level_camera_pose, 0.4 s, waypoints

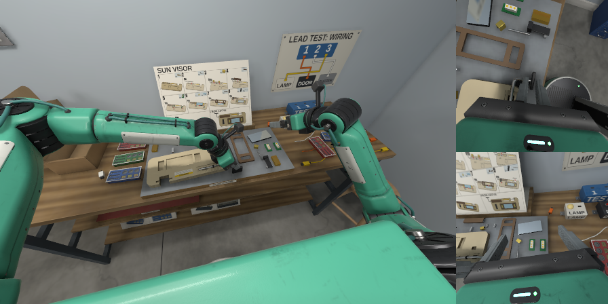R 221 364 485, -30 61 73, 93 1 38, 110. L 28 480 367, 45 88 14, 29 1 -96, 16. Base. Head -12 48. Camera 559, 0 74 67, 100 0 0
R555591371470561573593501538110 L507620342545588514529501404016 B500500500 E500500

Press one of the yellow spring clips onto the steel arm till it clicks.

R545602371493564576600501509070 L487613340546584528545504411030
